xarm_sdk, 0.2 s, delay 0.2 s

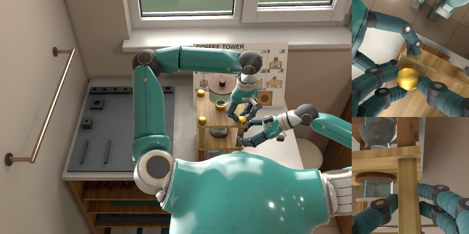R 328 -16 1012, -2 85 -53, -100 -3 0, 15, tips 0 -19 144, 12 14 146, -12 14 146. L 334 -5 1105, 0 0 -100, -48 88 0, 14, tips 0 15 144, 12 -21 146, -12 -11 144. Base. Camera -471 95 1971, 67 10 -74, 11 -99 -4
right.set_servo_cartesian([328.3, -16.4, 1011.5, -179.5, 57.8, -88.1])
right.set_gripper_position(104)
right.move_thumb(0.0, -18.8, 144.2)
right.move_index(11.5, 13.9, 146.1)
right.move_middle(-11.5, 13.5, 145.7)
left.set_servo_cartesian([333.8, -5.4, 1105.3, -179.9, 0.2, -151.4])
left.set_gripper_position(94)
left.move_thumb(0.0, 15.5, 143.8)
left.move_index(11.5, -20.5, 146.3)
left.move_middle(-11.5, -10.7, 144.0)
base.move(0.0, 0.0, 0.0)

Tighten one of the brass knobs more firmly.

right.set_servo_cartesian([328.9, -16.1, 1011.8, -179.3, 57.9, -88.0])
right.set_gripper_position(5)
right.move_thumb(0.0, 10.5, 128.6)
right.move_index(11.5, -11.2, 133.1)
right.move_middle(-11.5, -9.9, 134.0)
left.set_servo_cartesian([331.0, -6.9, 1106.8, -180.1, -0.1, -137.5])
left.set_gripper_position(0)
left.move_thumb(0.0, -12.3, 127.7)
left.move_index(11.5, 6.9, 134.3)
left.move_middle(-11.5, 4.0, 137.1)
